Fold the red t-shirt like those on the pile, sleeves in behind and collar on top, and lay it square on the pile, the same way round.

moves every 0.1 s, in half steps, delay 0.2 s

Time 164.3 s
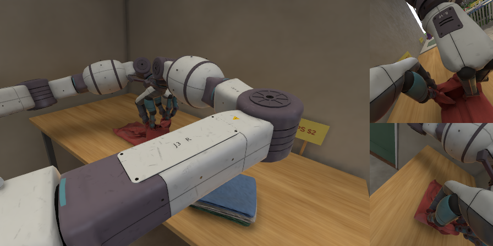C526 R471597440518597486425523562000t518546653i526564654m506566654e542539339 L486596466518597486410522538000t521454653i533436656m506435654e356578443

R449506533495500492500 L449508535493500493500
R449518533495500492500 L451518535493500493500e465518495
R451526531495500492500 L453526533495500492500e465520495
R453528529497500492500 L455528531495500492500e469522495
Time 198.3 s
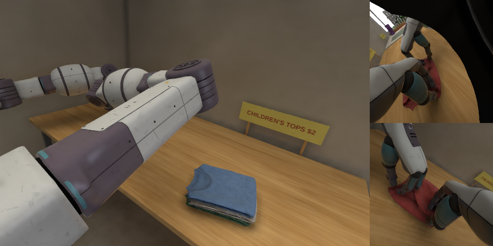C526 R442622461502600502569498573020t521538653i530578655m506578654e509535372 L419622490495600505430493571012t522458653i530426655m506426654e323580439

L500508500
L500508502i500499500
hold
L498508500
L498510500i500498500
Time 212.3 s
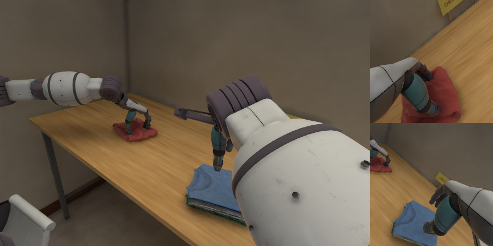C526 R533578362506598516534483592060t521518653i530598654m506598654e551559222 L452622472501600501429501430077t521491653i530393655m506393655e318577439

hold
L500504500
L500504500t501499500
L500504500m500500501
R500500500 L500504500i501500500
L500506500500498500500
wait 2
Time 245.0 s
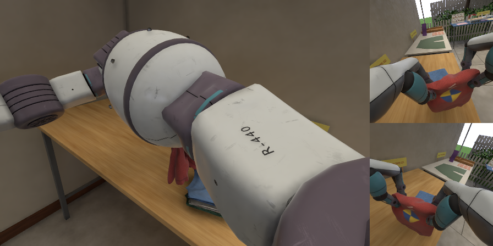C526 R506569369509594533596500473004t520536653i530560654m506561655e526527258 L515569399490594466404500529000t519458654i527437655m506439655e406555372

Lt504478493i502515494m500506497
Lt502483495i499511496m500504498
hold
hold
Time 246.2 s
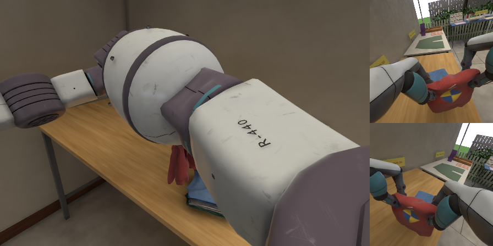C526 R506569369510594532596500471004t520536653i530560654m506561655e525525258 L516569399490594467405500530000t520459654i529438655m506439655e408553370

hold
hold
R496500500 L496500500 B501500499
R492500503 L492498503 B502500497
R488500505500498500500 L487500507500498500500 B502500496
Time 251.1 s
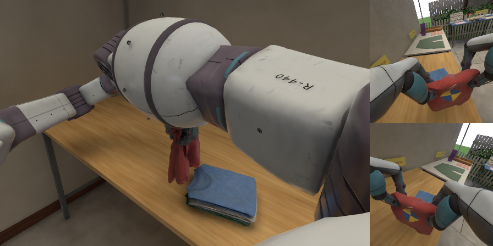C526 R505569370510594532596500471004t520536653i530560654m506561655e535516266 L515569400490594467404500529000t521458654i531437655m506439655e400578431

L496500500500498500500
hold
L500500500
hold
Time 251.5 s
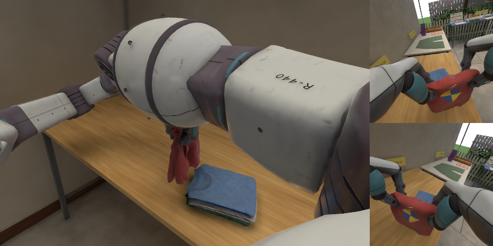C526 R506569370510594532596500471004t520536653i530560654m506561655e535516266 L515569400490594467404500529000t521458654i531437655m506439655e399577432

hold
hold
hold
hold
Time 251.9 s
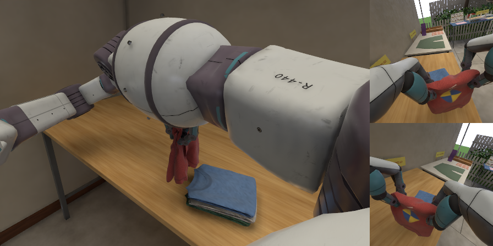C526 R505569370510594532596500471004t520536653i530560654m506561655e535517266 L515569400490594467404500529000t521458654i531437655m506439655e399577432

hold
hold
hold
hold
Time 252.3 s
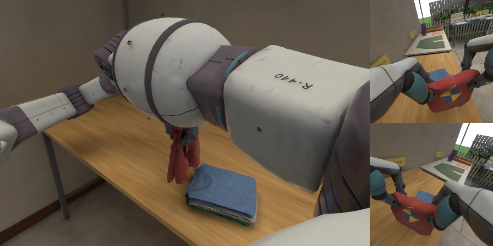C526 R505569370510594532596500471004t520536653i530560654m506561655e535517266 L515569400490594467404500529000t521458654i531437655m506439655e399577432

hold
hold
hold
hold
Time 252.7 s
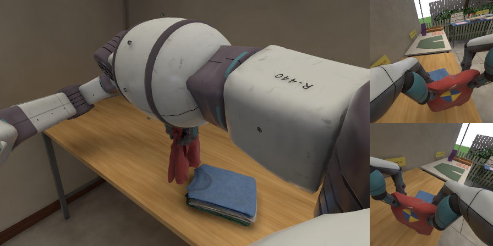C526 R505569370510594532596500471004t520536653i530560654m506561655e535517266 L515569400490594467404500529000t521458654i531437655m506439655e399577432

hold
hold
hold
hold
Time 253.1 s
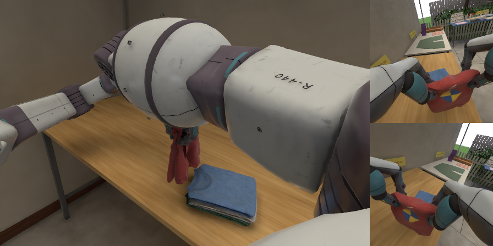C526 R505569370510594532596500471004t520536653i530560654m506561655e535517266 L515569400490594467404500529000t521458654i531437655m506439655e399577432

R504502498500500502500e501496494 L504502498500500502500
R508506497502500504500e501486486 L510506497500500504500
R514508495503500506500e502482480 L514508495503500506500
R515508492503502506500t503516496i499491496m500494497e506490479 L516508494503502508500
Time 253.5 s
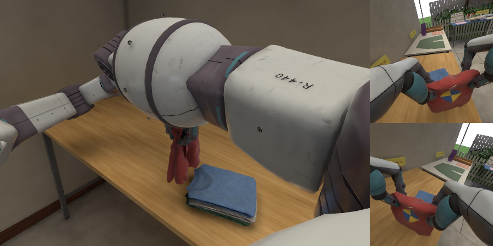C526 R506570370509594532596501471004t520536653i530560654m506561655e535516266 L515570400490594467404500529000t521458654i531437655m506439655e400577432

R515508492503502508500t503519495i499489496m500493497e512502479 L516508494503502508500
R518512494503500510500t503517495i499490496e516512478 L517512492503500508500
R520512494503500510500t503514497i499492497m501495498 L519514492503500510500
R519514492503500510500m501495497 L521514492505502510500
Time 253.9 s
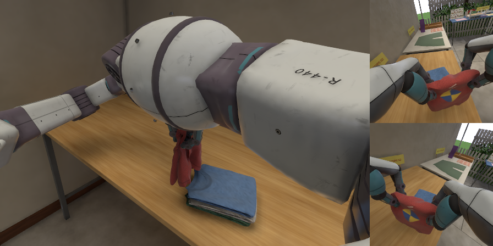C526 R508571369505594534595505470004t520537653i530560654m505561655e537514262 L518571399485594468405495529000t521458654i531437655m506439655e406578431

R521516490503500512500 L521516492505502512500
R523518490503502512500 L523516492503500512500t502483495
R523518490505500512500 L525518491503500514500
R523520492505500514500 L523520492505500514500
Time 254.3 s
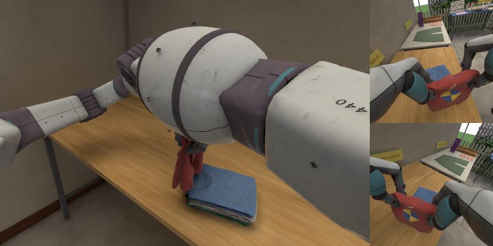C526 R512575367498593536595513470004t520536654i530560654m506561655e541519256 L522575397478593471405487530000t521458654i531437655m506439655e413579430

R525522491504500516500 L523524490505500514500
R525524489504500516500 L525524489506500516500
R525526489506500516500 L527526489506502516500
R527526489506500518500 L527526489506502516500
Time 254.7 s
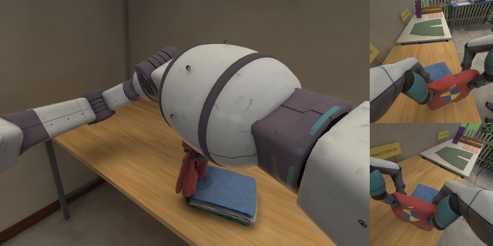C526 R517579365489591539593524471004t520536654i530560654m506561655e546526250 L526579395469591474407476529000t521458654i531437655m506439655e422580429

R527526491506500518500 L527526489506500518500
R527526491506500516500 L527528491506500518500
R529526489506500516500e519552464 L527528489506500516500t502482494i498512495e541486490
R529528489506500518500e519556464 L529528491508500515500t502483495i498511496e533472493
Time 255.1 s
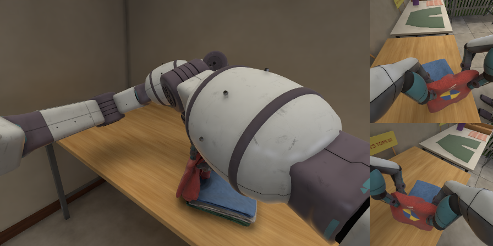C526 R522585363478588542589536472004t520536654i530560654m506561655e550535243 L532584393457587477411464528000t521458654i531437655m506439655e433580426

R529528489506500518500 L529528491508500515500t503480494i498513495m501505497e541480488
R529526491506500516500 L529528489506502516500t503482494i499512495e541482486
R529528491506500516500 L527528489506502516500t503483495m500504498e537474488
R527528491506500516500 L527526491506500516500i500510496e535470488
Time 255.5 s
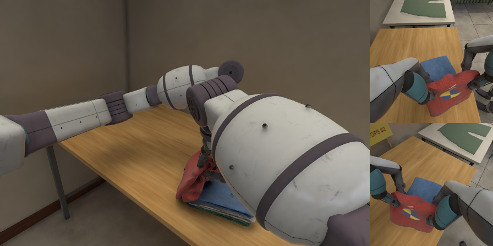C526 R528590361467583546584548473004t520536654i530560654m506561655e554545235 L537590391447582481416452526000t520459654i530437655m506439654e442577423

R529526489506500516500 L527526491505500514500e537472486
R529524491505500514500 L527526491505500512500t503480494i499510496m501504498e539480484
R527524491503500514500 L527524491505500512500t503481495i499509497e538482482
R525524491503500514500 L525526491503500514500e536478482
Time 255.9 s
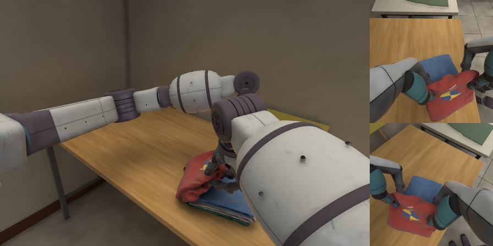C526 R533596359458576549578558476004t520536654i530560654m506561655e556554228 L543596389437576484423441525000t520460654i530440654m505440654e450571420

R525524491505502514500 L525522491503500512500t503480494i499510496e538482480
R525522491505500512500 L525522491505500510500t503482495i498510496e536486480
R523520492503500510500 L523520492505500510500m500504498e534484481
R523520492503500510500 L521520492503500510500e532484481
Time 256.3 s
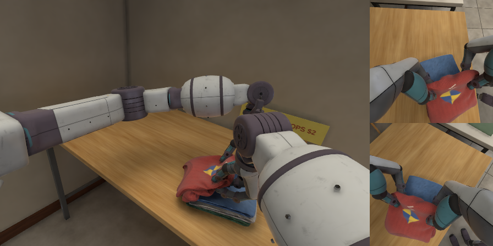C526 R539601358451570551571566477004t520536654i530560654m506561655e556561223 L548601388430570486429433523000t520459654i531438655m506439654e459567416

R523516494503500508500 L521516494503500508500t503482495
R521516494503500508500 L521516494503500506500
R518512494503500506500 L520514494503500506500
R516512494503502506500 L516512494503502506500
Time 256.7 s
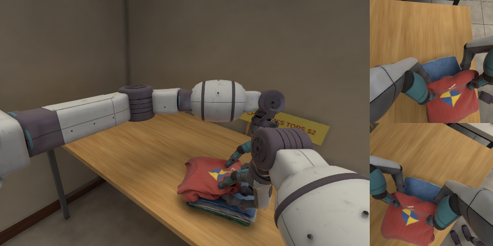C526 R543605356446566553566572479004t520536654i530560654m506561655e557566220 L553605386425565487434428521000t520459654i529438655m506439654e466565412

R516510494503502506500 L516510494502502504500
R516510494 L516510496502500504500e521488484
R514508497500500504500 L514510497502500504500t503479494i500512495m500504498e517482486
R512508499 L512510497t504476492i500514494m500504497e511486491
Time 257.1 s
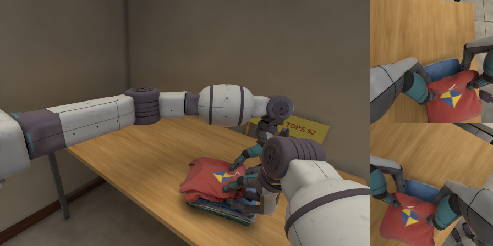C526 R547607355443562554563575480004t520536654i530560654m506561655e557569217 L556607385422562489437425520000t520459654i529438655m506440654e472565407

L506510499500500502500t504474491i499516493m501506497e506494495
R504502500 Lt504471490i498517493m501506497
Lt504468489i499519492m501506497
Lt505467488i502521491m501507496
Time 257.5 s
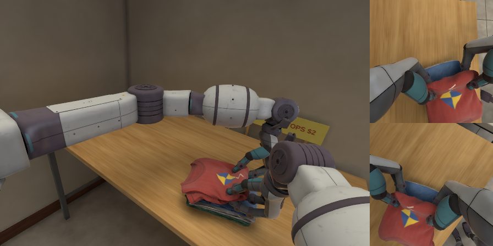C526 R549609354442561554561576480004t520536654i530560654m506561655e556571217 L559608384421561489439423519000t520459654i530438655m506441653e475562405

hold
hold
hold
R502500500 L500500498
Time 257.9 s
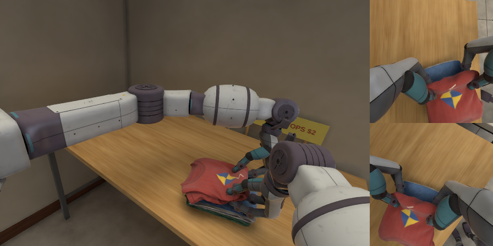C526 R549609354442561554561576480004t520536654i530560654m506561655e556571216 L559608385421561489439423519000t520460654i529439654m507441654e475562405

L502496498
R506498499 L506494497
R510498497 L508492497
R512500497 L510494497t504473491i500516494m500506497
R512500497 L510498497t503480494i500511496m500503498
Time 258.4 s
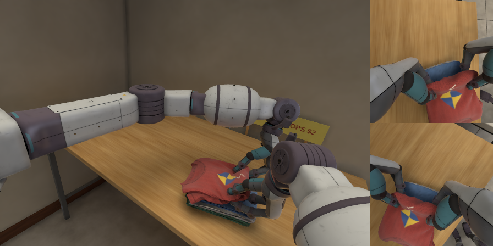C526 R550608354442561554561576480004t520536654i530560654m506561655e556570216 L559607384421560489439423519000t520459654i529438655m507441654e475562405

R510500497 L510500497t502482495i500510496
R510500497 L510500497
R510500497 L510500497
R510500497 L508500497
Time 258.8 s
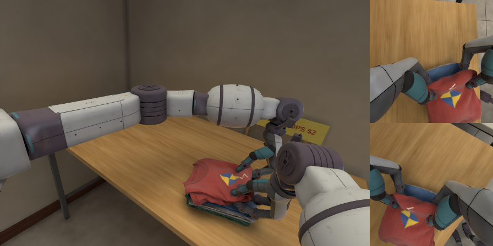C526 R552609353442561554561576480004t520536654i530560654m506561655e556571216 L562607383421560489439423519000t521460654i531439654m506440654e477561403

R508500499 L506500497
R504500500
L502500500
hold
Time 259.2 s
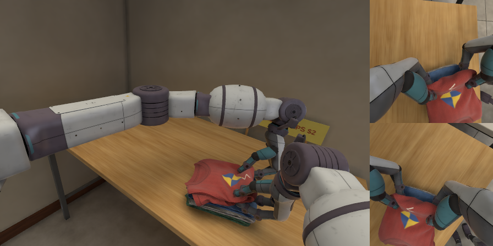C526 R554608353442561554561576480004t520536654i530560654m506561655e556571216 L563607383421560489439423519000t521460654i531439654m506440654e479561401

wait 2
R498496500t503512497i499496499m500499499 L496498502t502485495i498505498m500499499
R494492503t502500499i500513502m500513501 L494494503t501499498i499488502m499487501
R492490503t502487500i500527503m500532503 L492490503t501515499i499471502m499474502
R492490503t501482500i500532501m500533500 L492490501t501521499i500466500m500470502
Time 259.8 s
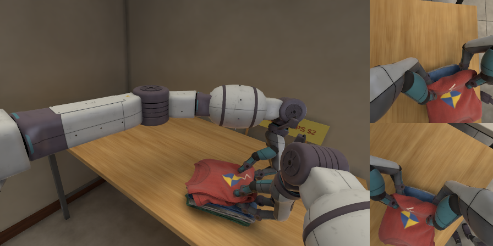C526 R554608353442561554561576480004t520536654i530560654m506561655e556571216 L563607383421560489439423519000t521460654i531439654m506440654e479561401

R494494503t500484500i500526498m500528499 L494494501t500520500i500473497m500474501
R496502502i500516498m500520498 L496500502t500510500m500481500
R500504502i500507499m500518499 L498502502m500480499
R500502502m500517500 L498502502i500499500m500480499
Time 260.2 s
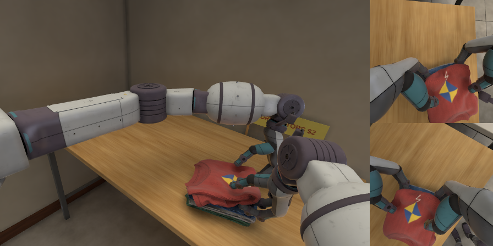C526 R552605353442561554562576480048t521521653i530590656m506588654e557569216 L561604383421561489438424519047t521479653i530407655m506415654e477560403

R500502500m500516501 L498502502m500480500
R500504500m500513502 L498504502m499483501
R500504502t500501500 L500506502t500499500m499486502
R500504502m499509502 L500506504
